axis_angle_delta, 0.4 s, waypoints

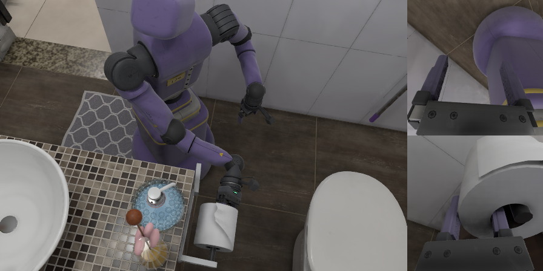R 529 -120 271, 70 -71 -1, -50 -51 70, 34. L 226 236 104, 0 0 -100, 0 -100 0, 68. Camera 632 -315 1228, -34 28 -90, 57 82 4

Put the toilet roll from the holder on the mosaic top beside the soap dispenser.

right position: 0.0 0.0 0.3; rotation: -0.16 0.86 -0.48 0.4; gripper: 2.3
left position: 0.0 0.0 0.0; rotation: 0.46 -0.87 0.15 0.1
